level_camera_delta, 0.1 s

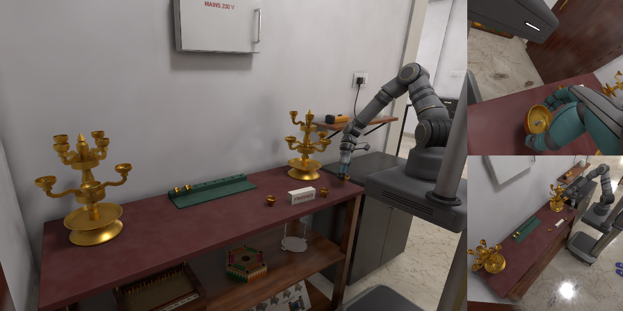R 500 472 1131, 0 100 0, -57 0 -82, 44, tips 13 11 105, 20 68 105, 5 68 105. Base. Camera 523, 0 32 95, 100 -1 0

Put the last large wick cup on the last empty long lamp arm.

R499472501500500500485t501514498i499492499m500492498 B500500500
